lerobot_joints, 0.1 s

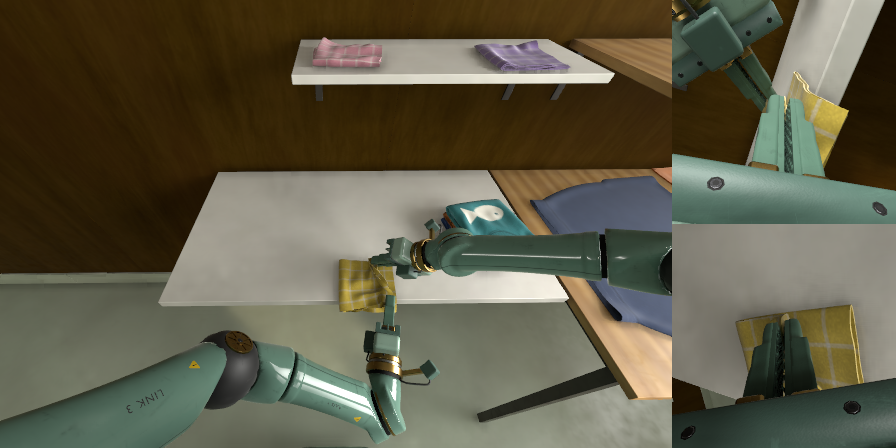R joints 79 40 -112 91 72 -13 -106, 533 -104 789, 37 61 -70, 0 -75 -66, 4. L joints 48 -12 -123 62 -7 -110 -105, 429 -122 779, 98 -21 0, -2 -11 -99, 3. Torso joints 313. Base. Head 0 48. Camera 155 0 1347, 67 0 -74, 0 -100 0
{"right_j1.pos": 79.2, "right_j2.pos": 39.8, "right_j3.pos": -111.9, "right_j4.pos": 91.0, "right_j5.pos": 72.2, "right_j6.pos": -13.4, "right_j7.pos": -106.0, "right_grip.pos": 3, "left_j1.pos": 48.2, "left_j2.pos": -12.3, "left_j3.pos": -123.2, "left_j4.pos": 61.7, "left_j5.pos": -6.6, "left_j6.pos": -109.5, "left_j7.pos": -105.3, "left_grip.pos": 2, "t1.pos": 312.5, "forward.pos": 0.0, "left.pos": 0.0, "turn_left.pos": 0.0, "pan.pos": 0.1, "tilt.pos": 47.9}

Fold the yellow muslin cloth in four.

{"right_j1.pos": 79.5, "right_j2.pos": 39.9, "right_j3.pos": -112.1, "right_j4.pos": 91.1, "right_j5.pos": 72.6, "right_j6.pos": -13.4, "right_j7.pos": -106.2, "right_grip.pos": 17, "left_j1.pos": 48.2, "left_j2.pos": -12.2, "left_j3.pos": -123.3, "left_j4.pos": 61.8, "left_j5.pos": -6.6, "left_j6.pos": -109.6, "left_j7.pos": -105.3, "left_grip.pos": 0, "t1.pos": 312.5, "forward.pos": 0.0, "left.pos": 0.2, "turn_left.pos": 0.0, "pan.pos": 0.1, "tilt.pos": 47.9}
